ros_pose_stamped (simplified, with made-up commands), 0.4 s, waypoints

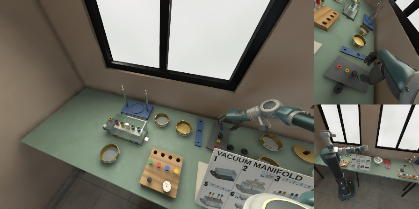R 411 -482 135, 0 1 -100, 71 70 1, 38, tips 15 20 124, 24 74 125, 6 73 126, -10 40 66, -22 39 59. Base. Head -12 46. Camera 130 -24 702, 68 -14 -72, -21 -98 0
pose: {position: {x: 0.4111, y: -0.4821, z: 0.1354}, orientation: {x: 0.386, y: 0.922, z: 0.004, w: 0.000}}
gripper: {position: 0.0383}
thumb: {thumb_x: 0.0149, thumb_y: 0.0202, thumb_z: 0.1243}
index: {index_x: 0.0236, index_y: 0.0737, index_z: 0.1250}
middle: {middle_x: 0.0063, middle_y: 0.0734, middle_z: 0.1255}
ring: {ring_x: -0.0098, ring_y: 0.0400, ring_z: 0.0660}
little: {little_x: -0.0216, little_y: 0.0394, little_z: 0.0594}
base: {forward: 0.0000, left: 0.0000, turn_left: 0.000}
head: {pan: -0.210, tilt: 0.801}

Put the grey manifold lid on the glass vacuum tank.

pose: {position: {x: 0.4097, y: -0.4863, z: 0.0774}, orientation: {x: 0.375, y: 0.927, z: 0.001, w: 0.003}}
gripper: {position: 0.0385}
thumb: {thumb_x: 0.0150, thumb_y: 0.0200, thumb_z: 0.1243}
index: {index_x: 0.0236, index_y: 0.0738, index_z: 0.1249}
middle: {middle_x: 0.0062, middle_y: 0.0738, middle_z: 0.1255}
ring: {ring_x: -0.0099, ring_y: 0.0402, ring_z: 0.0654}
little: {little_x: -0.0215, little_y: 0.0391, little_z: 0.0595}
